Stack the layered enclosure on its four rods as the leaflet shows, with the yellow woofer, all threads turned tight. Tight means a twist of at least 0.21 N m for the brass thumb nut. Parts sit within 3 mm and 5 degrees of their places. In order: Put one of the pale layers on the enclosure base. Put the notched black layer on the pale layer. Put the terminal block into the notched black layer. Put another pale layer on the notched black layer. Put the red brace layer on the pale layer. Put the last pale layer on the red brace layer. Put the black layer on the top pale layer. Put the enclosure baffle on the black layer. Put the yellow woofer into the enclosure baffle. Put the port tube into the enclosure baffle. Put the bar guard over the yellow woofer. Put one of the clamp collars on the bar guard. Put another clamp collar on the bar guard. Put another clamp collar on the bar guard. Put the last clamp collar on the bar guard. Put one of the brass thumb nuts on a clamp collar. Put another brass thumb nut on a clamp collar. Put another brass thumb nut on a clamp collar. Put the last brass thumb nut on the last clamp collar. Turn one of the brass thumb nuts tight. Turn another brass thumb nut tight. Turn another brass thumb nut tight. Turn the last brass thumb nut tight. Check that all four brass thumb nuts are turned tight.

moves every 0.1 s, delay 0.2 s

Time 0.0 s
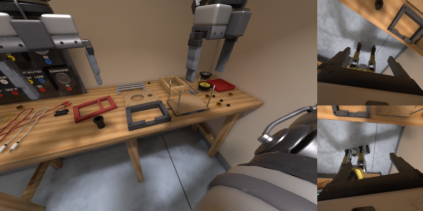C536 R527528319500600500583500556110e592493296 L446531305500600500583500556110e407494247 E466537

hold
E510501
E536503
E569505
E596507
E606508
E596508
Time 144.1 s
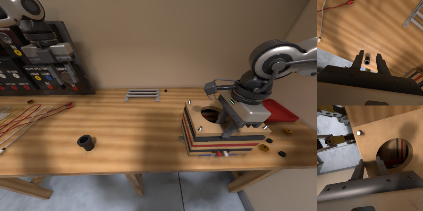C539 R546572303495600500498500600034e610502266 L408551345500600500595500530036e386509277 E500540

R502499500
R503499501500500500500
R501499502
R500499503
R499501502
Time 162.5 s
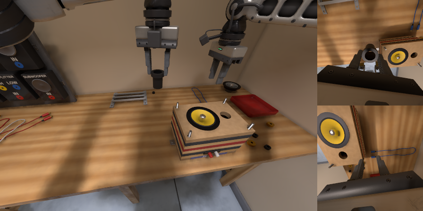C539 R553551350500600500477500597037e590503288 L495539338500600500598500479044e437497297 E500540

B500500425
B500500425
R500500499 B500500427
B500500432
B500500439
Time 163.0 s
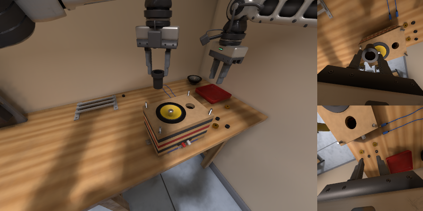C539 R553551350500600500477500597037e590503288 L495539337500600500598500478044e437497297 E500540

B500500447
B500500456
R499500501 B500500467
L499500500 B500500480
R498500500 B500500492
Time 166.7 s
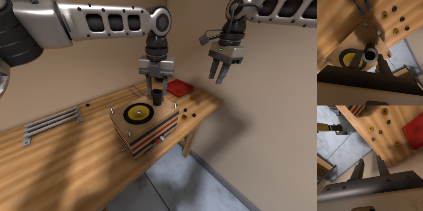C539 R553552350500600500477500597037e590503288 L494559338500600500598500480044e433505301 E500540

L500504499
L500502499
L500497499
L500491499
L500484500
L500482500
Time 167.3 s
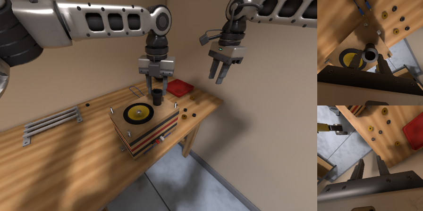C539 R553552350500600500477500597037e590503288 L494557337500600500598500480044e433505300 E500540

L500480500
L500479500
L500482500
L500487500
L500493500
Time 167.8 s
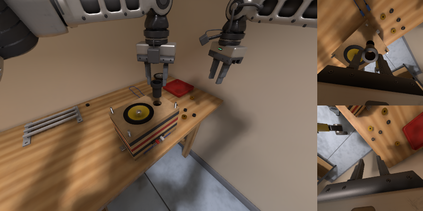C539 R553551350500600500477500597037e590503288 L494547338500600500598500480044e434501299 E500540

L500499500
L500502500e500498499
L500503500e499498499
L500502500e499499499
hold
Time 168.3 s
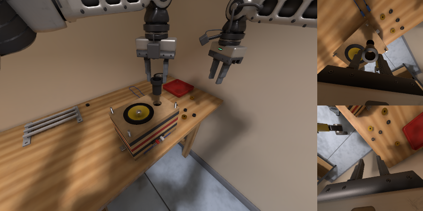C539 R553552350500600500477500597037e590503288 L494546337500600500598500480044e435500298 E500540

hold
hold
L500503500
L500508500
L500516500
L500521500
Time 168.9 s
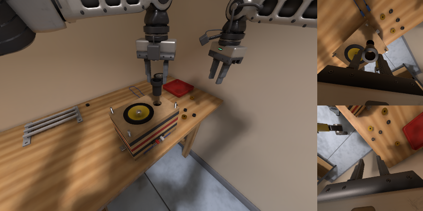C539 R553551350500600500477500597037e590503288 L494548338500600500598500480044e434501298 E500540

L500522500
L500519500
L500515500
L500511500
L500507500
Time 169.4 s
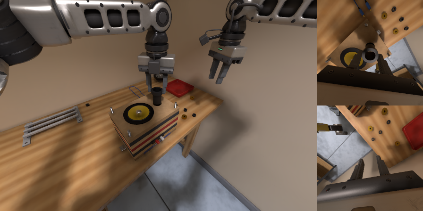C539 R553551350500600500477500597037e590503288 L494558338500600500598500480044e433505300 E500540

L500506500
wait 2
L500504500
L500502500
L500497500
L500491500
L500484500e502490496
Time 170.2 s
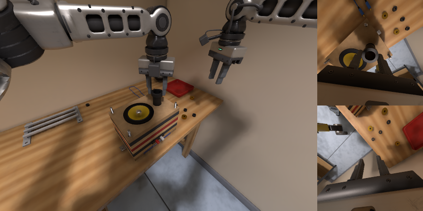C539 R553552350500600500477500597037e590503288 L494559337500600500598500480044e432506301 E500540

L500481499
L500480500
L500480500
L500482500
L500486500
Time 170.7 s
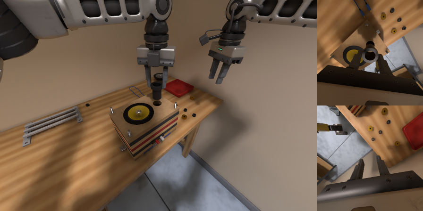C539 R553552350500600500477500597037e590503288 L494549337500600500598500480044e434501299 E500540

hold
hold
L500503500
L500503500
L500502500
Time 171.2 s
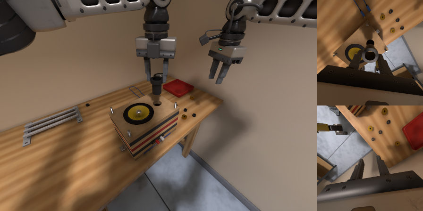C539 R553552350500600500477500597037e590503288 L494546337500600500598500480044e435500298 E500540

hold
hold
hold
L500504501
L500508501501500500500
L500515500502500500500
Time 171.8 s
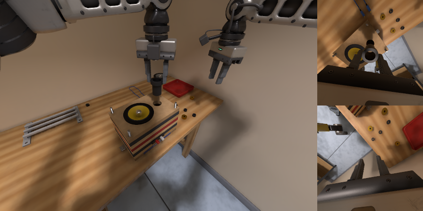C539 R553552350500600500477500597037e590503288 L494547338500600500598500480044e434501299 E500540

L500521500502500500500
L500523500502500499500e495505502
L500520501
L500514500
L500511500
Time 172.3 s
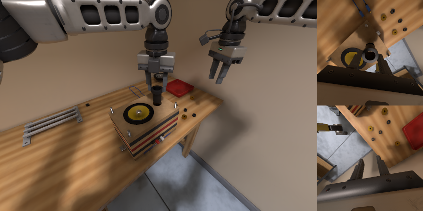C539 R553552350500600500477500597037e590503288 L494557338500600503598500480044e432504300 E500540

L500507500
L500505500
hold
hold
hold
